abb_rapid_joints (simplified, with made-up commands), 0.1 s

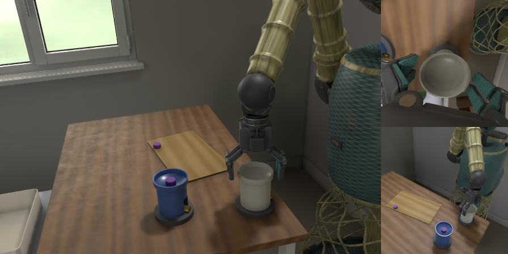R joints 159 -13 39 108 -5 -48 151, 554 175 943, 0 0 -100, -96 29 0, 112. Torso joints 462. Camera 860 928 1451, -17 -90 -41, -97 21 -7
MoveAbsJ [159.1,-12.8,38.7,108.1,-5.0,-48.1,150.6], v10, fine, tool0;
g_MoveTo 111.8;
Set_torso [462.0];

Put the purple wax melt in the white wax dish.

MoveAbsJ [160.0,-12.2,38.8,107.7,-4.8,-49.5,150.3], v80, fine, tool0;
